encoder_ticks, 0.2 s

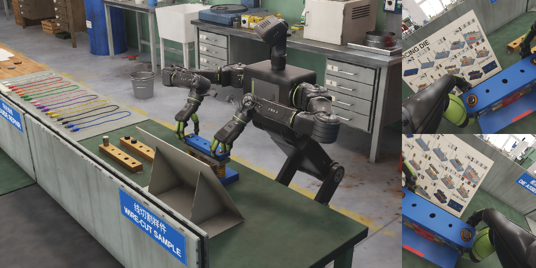R joints 90 45 -80 128 60 -85 86, 438 -97 136, -1 16 -99, 100 0 -1, 50, tips 14 13 124, 23 78 125, 6 78 125, -10 42 56, -22 42 51. L joints 93 48 -84 128 62 -79 84, 438 105 135, -2 -19 -98, -100 3 1, 50, tips 16 -14 125, 25 -79 125, 6 -78 125, -10 -43 56, -22 -42 51. Torso joints 365. Base. Camera 1504 1344 939, -56 -72 -41, -78 63 -3
3072,2557,1135,3505,2734,1078,3026,50,14,13,124,23,78,125,6,78,125,-10,42,56,-22,42,51,3103,2598,1098,3507,2759,1147,3006,50,16,-14,125,25,-79,125,6,-78,125,-10,-43,56,-22,-42,51,365,0,0,2048

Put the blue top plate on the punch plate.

3068,2557,1134,3506,2729,1080,3027,35,19,54,112,21,55,120,5,57,119,-11,42,56,-21,41,52,3098,2601,1097,3511,2753,1151,3005,35,19,-54,112,23,-58,121,6,-57,119,-11,-42,56,-22,-42,51,366,0,0,2048
